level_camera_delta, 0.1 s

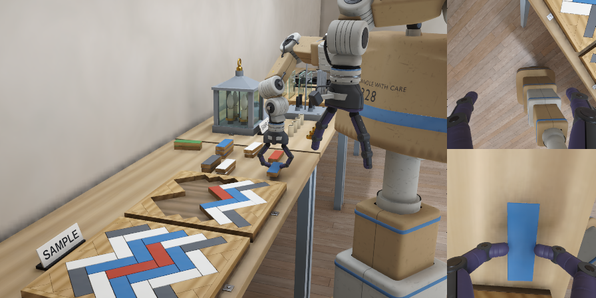R 188 604 1704, 0 100 0, 95 0 -30, 32, tips 0 -25 131, 0 24 131. L 241 308 962, 0 100 0, -54 0 84, 126, tips 0 75 146, 0 -74 147. Base. Camera 638, 0 30 96, 100 1 0

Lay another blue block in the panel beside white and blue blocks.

R498501500500500500485t500509496i500485493 L497501500500500500500 B534482479
